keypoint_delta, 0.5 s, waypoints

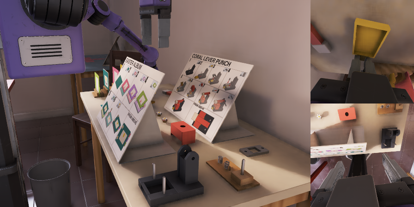R -2 56 756, 0 100 0, 45 0 -89, 94. L -44 355 1436, -9 91 40, -97 1 -24, 13. Base. Camera 1190, 0 30 95, 100 1 0

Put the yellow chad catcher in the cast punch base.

R500500500 L498431441519512462487509471 B500500500
